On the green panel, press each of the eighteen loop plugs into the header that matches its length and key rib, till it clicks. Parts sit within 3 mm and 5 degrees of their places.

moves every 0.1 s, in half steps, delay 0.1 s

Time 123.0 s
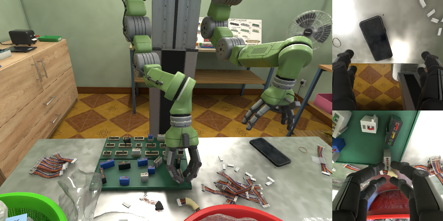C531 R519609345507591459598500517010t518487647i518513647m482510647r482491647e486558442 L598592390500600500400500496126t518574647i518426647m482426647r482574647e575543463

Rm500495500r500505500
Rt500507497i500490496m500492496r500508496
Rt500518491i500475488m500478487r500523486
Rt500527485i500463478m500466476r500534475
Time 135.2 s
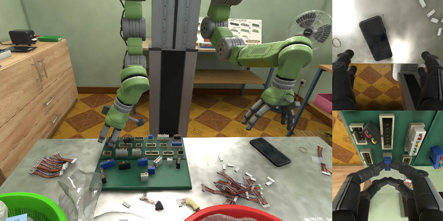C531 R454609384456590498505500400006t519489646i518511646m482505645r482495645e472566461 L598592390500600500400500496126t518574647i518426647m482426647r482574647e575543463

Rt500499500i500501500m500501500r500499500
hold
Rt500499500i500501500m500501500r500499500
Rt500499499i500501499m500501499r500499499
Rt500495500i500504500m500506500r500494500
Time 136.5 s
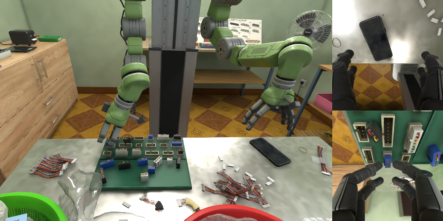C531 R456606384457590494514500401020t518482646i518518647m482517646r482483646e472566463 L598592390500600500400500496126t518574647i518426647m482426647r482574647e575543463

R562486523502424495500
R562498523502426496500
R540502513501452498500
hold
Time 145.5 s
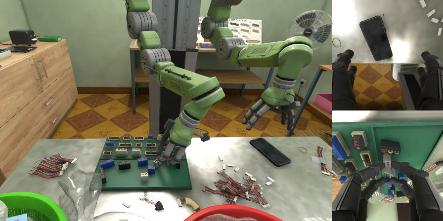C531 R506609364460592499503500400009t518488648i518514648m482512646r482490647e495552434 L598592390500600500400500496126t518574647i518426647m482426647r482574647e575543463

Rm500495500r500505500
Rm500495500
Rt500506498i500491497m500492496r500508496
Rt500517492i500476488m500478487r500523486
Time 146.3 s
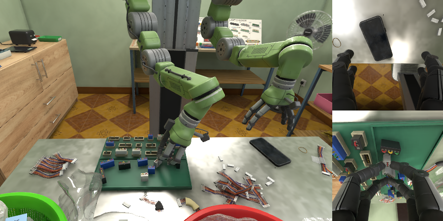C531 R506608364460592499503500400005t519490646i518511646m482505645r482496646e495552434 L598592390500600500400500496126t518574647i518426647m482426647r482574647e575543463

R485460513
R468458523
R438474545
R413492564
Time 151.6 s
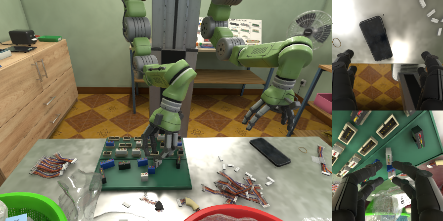C531 R499604362475591468579500439018t518483647i518517646m482517646r482483646e484563451 L598592390500600500400500496126t518574647i518426647m482426647r482574647e575543463

hold
R499500502500500500500
R499500502
R499500502
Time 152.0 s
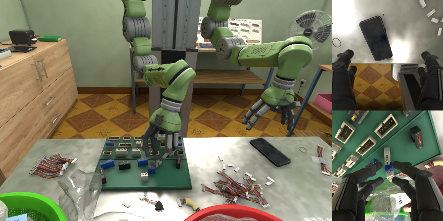C531 R499604362475591467580500439018t518483647i518517646m482517646r482483646e484563451 L598592390500600500400500496126t518574647i518426647m482426647r482574647e575543463

R497512501
R498524504
R498524504
R499516502t500503500i500498500m500497500r500503500
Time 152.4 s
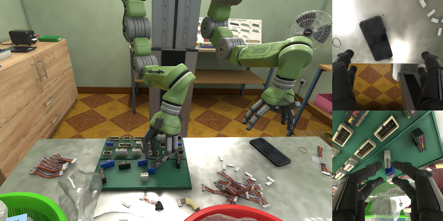C531 R499608362475591468579500439018t518483647i518517646m482517646r482483646e483564452 L598592390500600500400500496126t518574647i518426647m482426647r482574647e575543463

Rt500505500i500495500m500495500r500505500
R499502502t500505500m500495500
Rt500505500i500495500m500495500r500505500
Rt501500500i500499500m500495500r500505500
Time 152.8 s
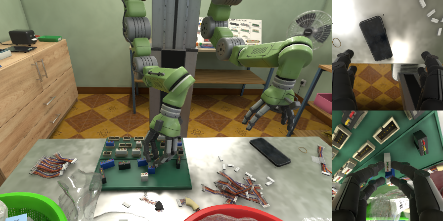C531 R499609362475591467579500439010t518488647i518513647m482511647r482488647e483564452 L598592390500600500400500496126t518574647i518426647m482426647r482574647e575543463

Rm500495500r500505500
Rm500495500r500505500
Rt500502499i500498499m500499499r500501499
Rt500512495i500483493m500485492r500515492
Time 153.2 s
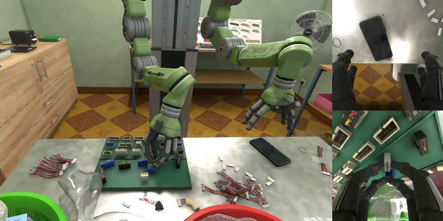C531 R499609362475591468579500439010t519487647i518513647m482507647r482493647e483564452 L598592390500600500400500496126t518574647i518426647m482426647r482574647e575543463

Rt500522489i500469483m500472482r500528482
R499496502t500528483i500461474m500464474r500536474
R499484502
R499470502500498500500t499527484i500463475
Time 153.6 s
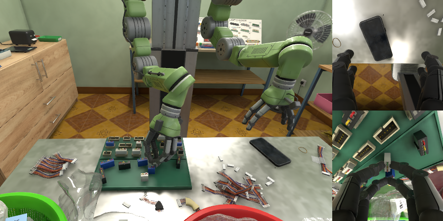C531 R499608362475591468580500439005t519490646i518511646m482504645r482495645e483564452 L598592390500600500400500496126t518574647i518426647m482426647r482574647e575543463

R498460504500488500500
R496458509500476500500
R495474515500452500500
R495488522500432500500
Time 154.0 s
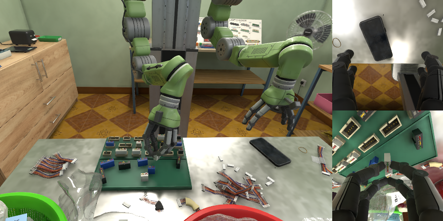C531 R499601363482591463590500456005t518490645i518511646m482504645r482495645e481565454 L598592390500600500400500496126t518574647i518426647m482426647r482574647e575543463

R493498525500422500500
R493500525500420500500
R495500526500420500500
R497500527500420500500
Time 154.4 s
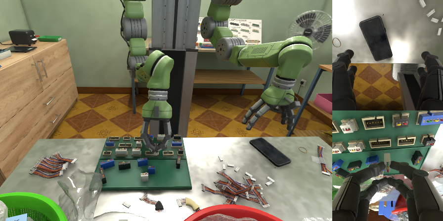C531 R499601368505591460599500511005t518490645i518511646m482504645r482495645e475567464 L598592390500600500400500496126t518574647i518426647m482426647r482574647e575543463

R496500529500418500500
R494498528500418500500
R493498530500418500500
R492500532500420500500
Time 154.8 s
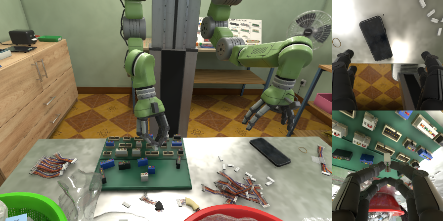C531 R498601373524591467581500559005t518490645i518511646m482504645r482495645e472568466 L598592390500600500400500496126t518574647i518426647m482426647r482574647e575543463

R492500532500420500500
R492502532500418500500
R492512532500418500500
R492524532500422500500
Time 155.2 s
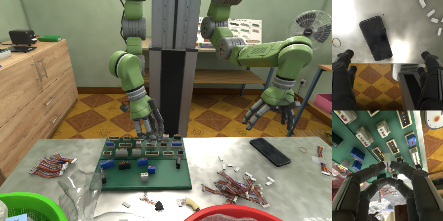C531 R497602381539591489528500596005t518490645i518511646m482504645r482495645e470566462 L598592390500600500400500496126t518574647i518426647m482426647r482574647e575543463

R493526525500440500500
R495518515500462500500
R497508507500482500500
hold
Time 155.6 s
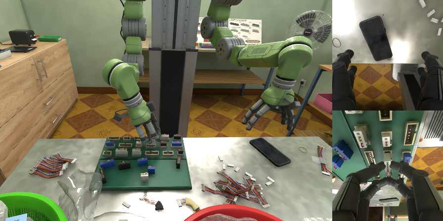C531 R496606385541591501497500600005t518490645i518511646m482504645r482495645e470565460 L598592390500600500400500496126t518574647i518426647m482426647r482574647e575543463

hold
Rt501526485i499462474
hold
R500500500504502502500
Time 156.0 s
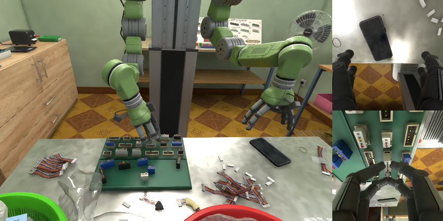C531 R496606385541591501497500600005t519490646i518511646m482504645r482495645e470565460 L598592390500600500400500496126t518574647i518426647m482426647r482574647e575543463

R500502500506504501500
R502508501
R501512503502500501500
R503516503
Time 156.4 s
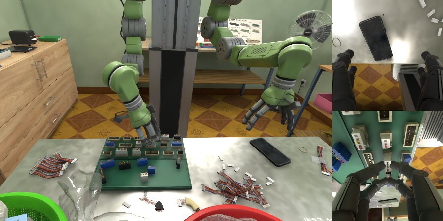C531 R496607385541591504498497600005t519490646i518511646m482504645r482495645e470564458 L598592390500600500400500496126t518574647i518426647m482426647r482574647e575543463

R505520504
R505526504i499462475
R507532505
hold
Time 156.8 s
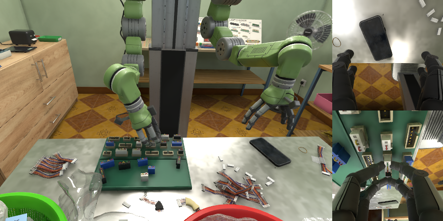C531 R497610385540592503498498600005t519490645i518511645m482504645r482495645e470565458 L598592391500600500400500496126t518574647i518426647m482426647r482574647e575543463

R504520506
R500506504
R497494503
R497492503
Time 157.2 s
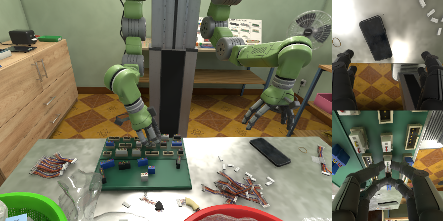C531 R497610385540592504498497600005t519490645i518511646m482504645r482495645e470565458 L598592390500600500400500496126t518574647i518426647m482426647r482574647e575543463

hold
hold
Rt500521489i500470483m500473483r500527483
Rt500507497i500489496m500490496r500510496
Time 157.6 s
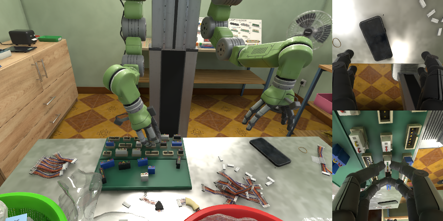C531 R496609385540591504498497600006t519489646i518511646m482505645r482495645e470565459 L598592390500600500400500496126t518574647i518426647m482426647r482574647e575543463

Rt500500499i500501500m500501500r500499500
Rt500499500i500501500
Rt500499499i500501499m500501499r500499499
Rt500499499i500501499m500501499r500499499
Rt500497500i500503500m500503500r500497500
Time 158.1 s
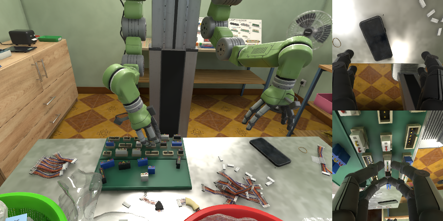C531 R496609385540591504498497600011t519487645i518514646m482507645r482492645e470565459 L598592390500600500400500496126t518574647i518426647m482426647r482574647e575543463

Rt500497500i500503500
Ri500502500m500506500r500494500
Rt500500501m500506501r500494501
R499498502t500500501m500506501r500495501
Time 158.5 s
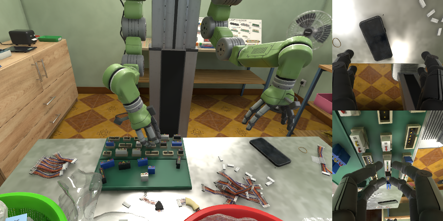C531 R496609385540591504498497600016t519484646i518516646m482512645r482488645e470565458 L598592390500600500400500496126t518574647i518426647m482426647r482574647e575543463

R499490502r500496501
R499480502t500499500i500501501
R499474502
R498474495500498500500
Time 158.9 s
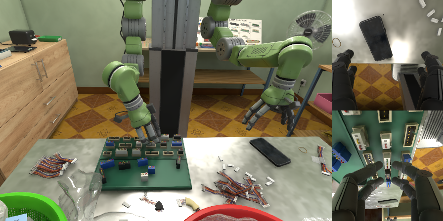C531 R496606385540591504498497600018t519483646i518517647m482516646r482483646e470564458 L598592390500600500400500496126t518574647i518426647m482426647r482574647e575543463

R493484462498486499500
R485492425496474498500
R480500406496466498500
R481502409496468500500
